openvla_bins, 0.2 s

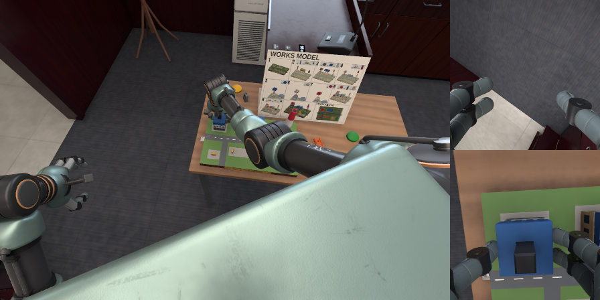R -25 -143 917, 2 30 95, 99 12 -6, 49, tips 0 -33 145, 12 33 147, -12 33 146. L -388 83 548, -18 4 98, 19 98 -1, 66, tips 0 42 145, 12 -41 147, -12 -41 147. Base. Camera 830, 0 -46 -89

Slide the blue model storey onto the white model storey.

128 128 128 128 128 128 70 128 120 130 128 134 129 128 134 129 128 128 128 128 128 128 134 128 128 128 128 128 128 128 128 128 128 128 128
